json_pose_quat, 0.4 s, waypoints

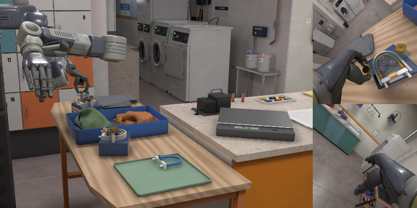R 82 -627 425, 0 -34 -94, 14 -93 34, 96, tips 15 -12 123, 21 106 124, 4 106 125, -13 107 122, -28 104 102. L 342 660 138, -1 0 -100, -95 -31 1, 33, tips 15 -22 124, 24 -70 125, 6 -70 125, -10 -41 60, -22 -39 55. Base. Camera 48 -1781 699, 29 92 -26, 95 -30 1
{"right": {"position": [0.082, -0.627, 0.425], "rotation": [0.173, 0.982, 0.069, -0.011], "gripper": 0.096, "thumb": [0.015, -0.012, 0.123], "index": [0.021, 0.106, 0.124], "middle": [0.004, 0.106, 0.125], "ring": [-0.013, 0.107, 0.122], "little": [-0.028, 0.104, 0.102]}, "left": {"position": [0.342, 0.660, 0.138], "rotation": [0.003, 0.810, -0.587, -0.002], "gripper": 0.033, "thumb": [0.015, -0.022, 0.124], "index": [0.024, -0.070, 0.125], "middle": [0.006, -0.070, 0.125], "ring": [-0.010, -0.041, 0.060], "little": [-0.022, -0.039, 0.055]}, "base": [0.000, 0.000, 0.000]}

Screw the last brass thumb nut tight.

{"right": {"position": [0.083, -0.627, 0.425]}, "left": {"position": [0.342, 0.661, 0.139], "rotation": [0.004, 0.979, -0.206, -0.002], "gripper": 0.032, "thumb": [0.015, -0.023, 0.124], "index": [0.025, -0.071, 0.125], "ring": [-0.010, -0.040, 0.065], "little": [-0.022, -0.039, 0.058]}}
